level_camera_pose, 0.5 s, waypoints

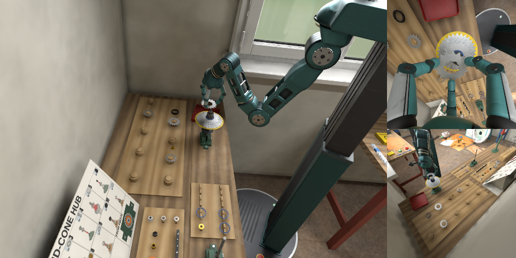R 148 667 967, 0 100 0, 59 0 -80, 59, tips 0 -36 152, 34 19 153, -34 19 153. Base. Camera 914, 7 66 75, 99 -11 0
R537667492500600500559500420059t500500500i500500500m500500500 B500500500

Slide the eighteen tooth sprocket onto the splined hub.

R540676489500600500557500418044t500514495i480489492m520489493
